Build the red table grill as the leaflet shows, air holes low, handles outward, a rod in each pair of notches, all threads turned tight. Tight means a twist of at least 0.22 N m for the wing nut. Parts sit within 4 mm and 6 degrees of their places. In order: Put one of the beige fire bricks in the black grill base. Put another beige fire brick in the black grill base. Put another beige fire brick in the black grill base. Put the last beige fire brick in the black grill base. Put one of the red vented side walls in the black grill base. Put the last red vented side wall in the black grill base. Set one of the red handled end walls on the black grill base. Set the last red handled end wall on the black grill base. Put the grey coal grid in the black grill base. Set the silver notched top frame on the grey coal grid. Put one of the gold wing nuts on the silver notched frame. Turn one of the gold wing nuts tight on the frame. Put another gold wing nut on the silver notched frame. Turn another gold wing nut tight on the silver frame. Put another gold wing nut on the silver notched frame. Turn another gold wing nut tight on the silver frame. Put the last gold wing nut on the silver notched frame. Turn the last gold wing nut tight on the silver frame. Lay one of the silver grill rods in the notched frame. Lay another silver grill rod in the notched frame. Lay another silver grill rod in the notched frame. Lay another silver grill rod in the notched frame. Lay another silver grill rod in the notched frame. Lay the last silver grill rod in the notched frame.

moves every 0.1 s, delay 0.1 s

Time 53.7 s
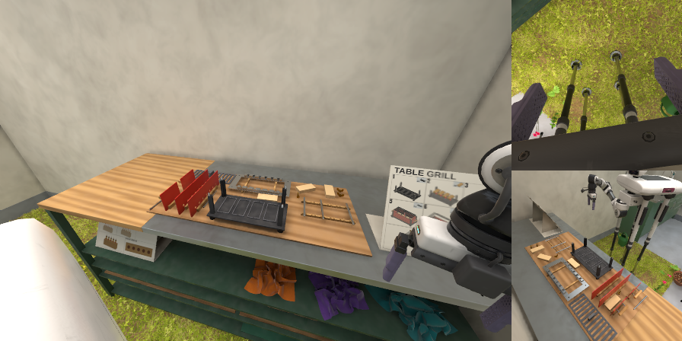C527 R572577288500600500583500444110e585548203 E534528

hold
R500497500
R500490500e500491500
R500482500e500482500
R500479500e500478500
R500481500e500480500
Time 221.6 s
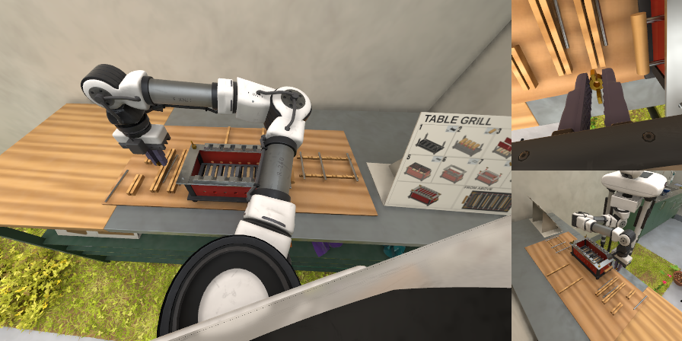C552 R432599331499600500600501496013e521555333 E484553

R538494477
R526499484
R515501490
hold
R501500499500500500500
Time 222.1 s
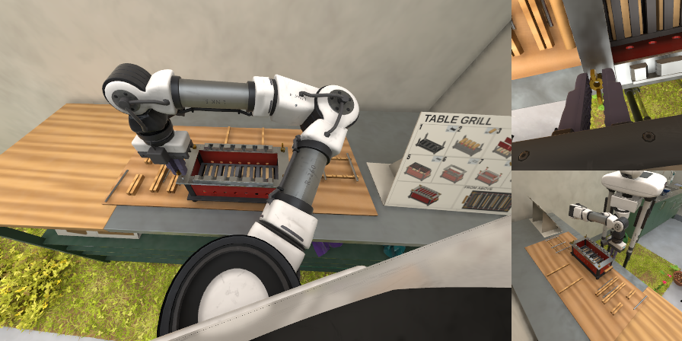C552 R450596321500600499600500496013e538552326 E484553

R500500500
hold
R500502499
R499504496
R499506495501500500500
R500506497
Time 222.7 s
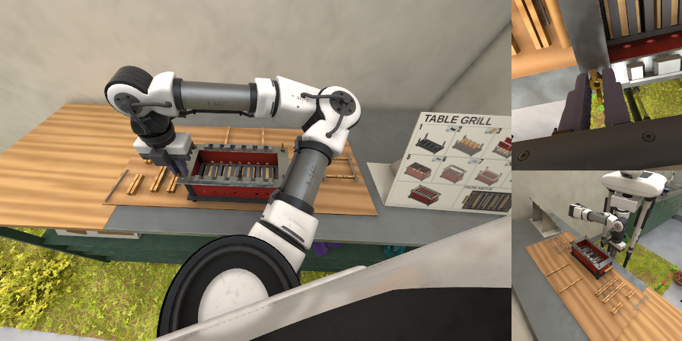C552 R450596320500600499600500496013e539553326 E484553

R500506499
R500506500
R500505500500505500500
R500502500500514500500
R500501500500528500500
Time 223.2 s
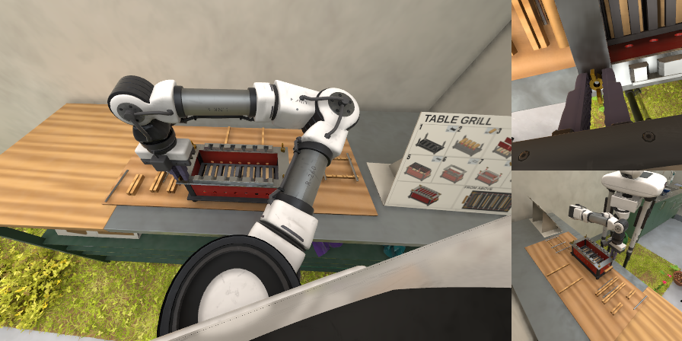C552 R450599319500600500600500493013e539553326 E484553

R500501500500544500500
R500501500500553501500
R501501500500555501500e503487493
R501501500500555500500e501491496
R500501500500556500500e500497499
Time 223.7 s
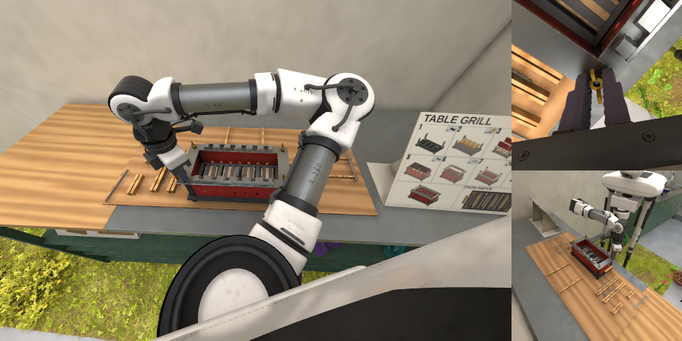C552 R450599319500600500565500424013e540545323 E484553

R500501500500551500500e500498499
R500501500500541500500e501496498
R500501500500527500500e500499500
R500501500500512500500
hold
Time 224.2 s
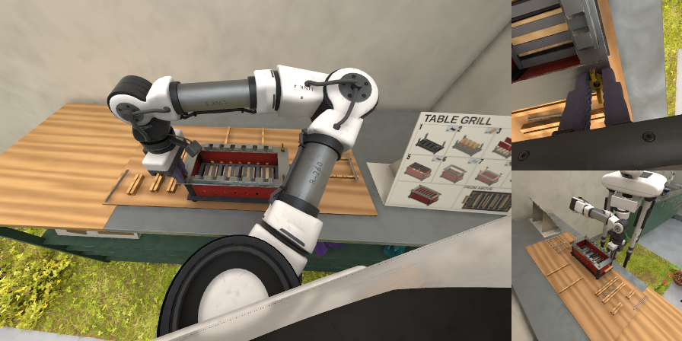C552 R450599319500600500488500401013e540543322 E484553

hold
R500501500500500500527
hold
hold
hold
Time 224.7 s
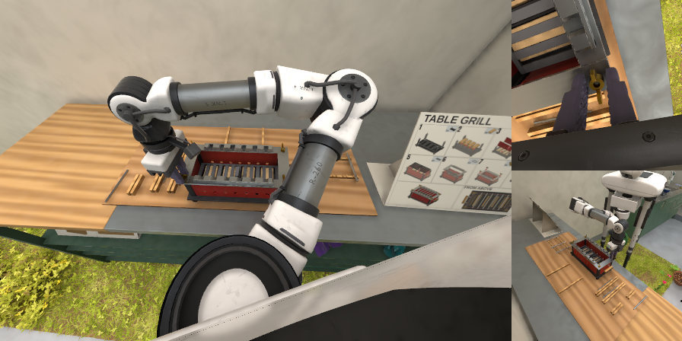C552 R450600319500600500485500401027e540543322 E484553

hold
hold
R500499500
R500494497
R501490494500499500500
R510493491499494500500
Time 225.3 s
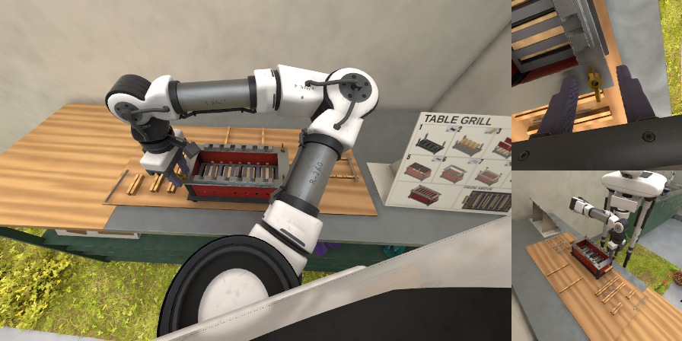C552 R450598318500600500486500401040e540543322 E484553

R518498488499489500500
R514500484500487501500
R505500482500487500500
R493500483500487499500
R483500487500487500500
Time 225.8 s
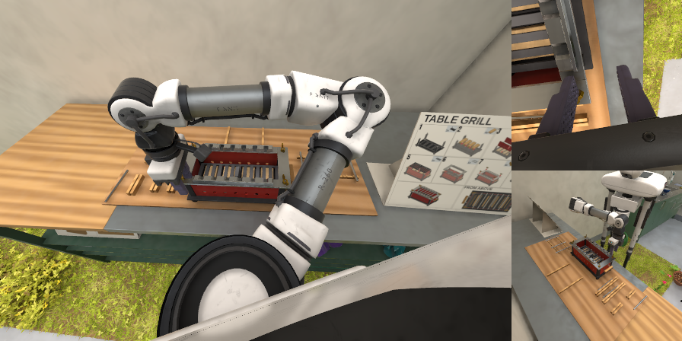C552 R455597310500600500506500400040e545545319 E484553

R478499496499487500500
R479500505499486500500
R487501514500486500500
R497501519500487501500
R509500521500487501500
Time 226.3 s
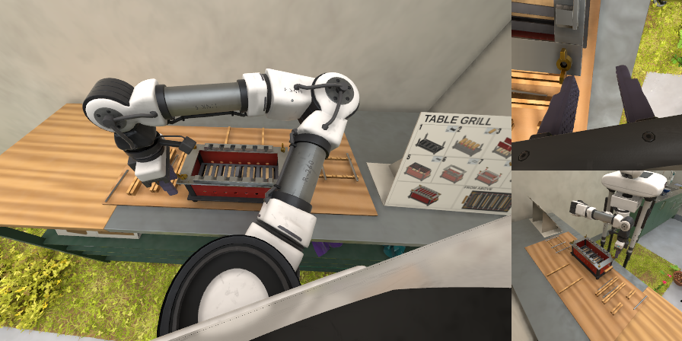C552 R446597312500600499531499405039e535546326 E484553

R519500519500487500500
R525500511500487500500
R527500502501487500500
R520500492501487500500e519502488
R511500485500487499500e511491490
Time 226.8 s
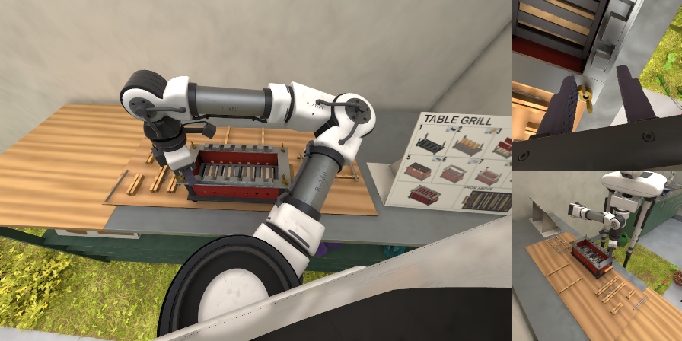C552 R457597317499600500554500416041e545554322 E484553

R500500481500486499500e499489497
R490499481500486500500
R482500487499487500500
R479500496499487500500
R483500508500487500500
